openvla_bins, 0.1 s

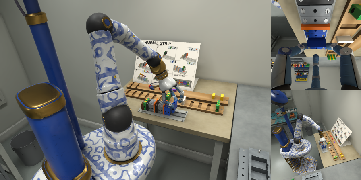R 211 62 1014, 49 83 26, 76 -55 33, 43, tips 0 -34 147, 30 21 147, -16 9 142. Base. Camera 675, -9 -85 -51

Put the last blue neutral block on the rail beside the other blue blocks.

128 128 128 128 128 128 49 128 128 128 128 128 128 128 128 128 128 128 128
